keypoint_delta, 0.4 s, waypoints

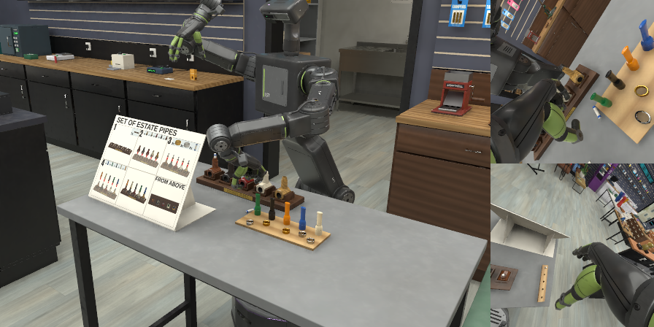R -206 194 1713, 0 100 0, -83 0 -55, 96, tips 15 -12 123, 21 106 124, 4 106 125, -13 107 122, -28 104 102. L 13 558 1342, -4 98 19, -83 7 -55, 30, tips 16 -16 107, 16 -78 107, 7 -43 74, -10 -40 66, -22 -39 59. Base. Camera 642, 0 34 94, 100 -1 0

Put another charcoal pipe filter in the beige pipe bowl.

R501500500 L502570514515501454506508452t500500500m500500499r500500499l500500500 B500500500
